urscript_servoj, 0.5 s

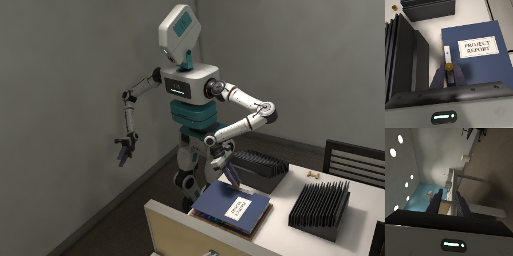R joints 33 56 -84 95 74 38 67, 523 -156 849, 80 60 0, 4 -5 -100, 40. L joints 51 84 -79 127 -129 97 146, 283 495 840, -7 52 -85, 99 15 1, 24. Torso joints 369. Base. Camera 1268 1259 1891, -60 -63 -50, -68 73 -11
servoj([0.5767, 0.9706, -1.4583, 1.6662, 1.2881, 0.6589, 1.1632]) # right
rq_move(176) # right
servoj([0.8903, 1.4691, -1.3704, 2.2141, -2.2450, 1.6943, 2.5526]) # left
rq_move(207) # left
set_torso([0.369])
set_base([0.000, 0.000, 0.0000])

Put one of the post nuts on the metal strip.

servoj([0.5766, 0.9694, -1.4590, 1.6640, 1.2868, 0.6599, 1.1648]) # right
servoj([0.9660, 1.4003, -1.4561, 2.2224, -2.2425, 1.7368, 2.6186]) # left
rq_move(255) # left
set_base([0.000, 0.000, -0.0001])
